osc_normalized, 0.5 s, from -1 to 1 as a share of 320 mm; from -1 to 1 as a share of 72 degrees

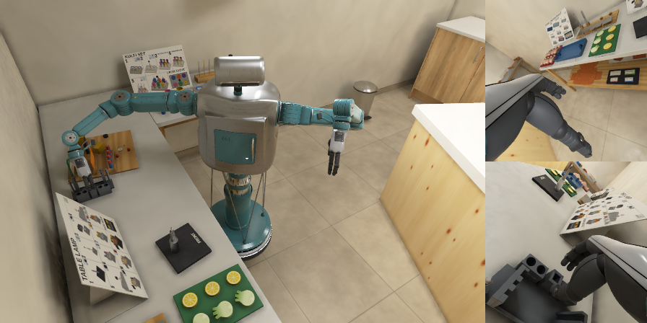R 405 -624 84, 0 0 -100, 79 62 0, 41, tips 15 18 124, 21 74 125, 4 75 125. L 309 420 302, 0 0 -100, -100 0 0, 96, tips 15 12 123, 21 -106 124, 4 -106 125. Base. Camera 1310 196 1129, -75 -10 -66, -15 99 3

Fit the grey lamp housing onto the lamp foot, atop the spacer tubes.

[0.000, 0.000, -0.077, 0.000, 0.000, 0.000, 0.44, 0.000, 0.012, 0.000, 0.000, -0.019, 0.000, 0.000, -0.024, 0.000, 0.000, 0.000, 0.000, 0.000, 0.000, 0.000, -1.00, 0.000, 0.000, 0.000, 0.000, 0.000, 0.000, 0.000, 0.000, 0.000, 0.000, 0.000, 0.000]
